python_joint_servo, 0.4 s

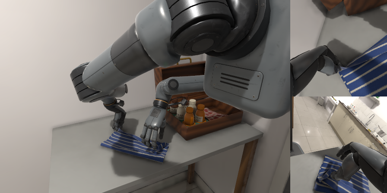R joints 30 25 -62 101 68 -65 -51, 365 86 66, -2 4 -100, -41 91 4, 55, tips 17 11 124, 27 82 124, 6 82 124, -16 83 121. L joints 51 34 -71 65 75 -49 -23, 608 147 23, -15 26 -95, -48 83 30, 0, tips 14 -46 122, 24 -50 125, 6 -50 126, -13 -47 121. Torso joints 786. Camera -134 461 537, 77 -50 -40, -56 -83 -3
right.servo_j([0.527, 0.429, -1.086, 1.764, 1.181, -1.126, -0.896])
right.gripper.move(0.055)
right.move_thumb(0.017, 0.011, 0.124)
right.move_index(0.027, 0.082, 0.124)
right.move_middle(0.006, 0.082, 0.124)
right.move_ring(-0.016, 0.083, 0.121)
left.servo_j([0.890, 0.600, -1.243, 1.135, 1.316, -0.859, -0.403])
left.gripper.move(0.000)
left.move_thumb(0.014, -0.046, 0.122)
left.move_index(0.024, -0.050, 0.125)
left.move_middle(0.006, -0.050, 0.126)
left.move_ring(-0.013, -0.047, 0.121)
torso.move(0.786)

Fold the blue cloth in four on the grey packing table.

right.servo_j([0.528, 0.430, -1.084, 1.766, 1.182, -1.127, -0.896])
right.gripper.move(0.056)
right.move_thumb(0.017, 0.010, 0.124)
right.move_middle(0.006, 0.083, 0.124)
left.servo_j([0.892, 0.605, -1.243, 1.144, 1.314, -0.862, -0.398])
left.move_thumb(0.018, -0.050, 0.119)
left.move_index(0.024, -0.050, 0.123)
left.move_middle(0.006, -0.055, 0.125)
left.move_ring(-0.014, -0.055, 0.121)
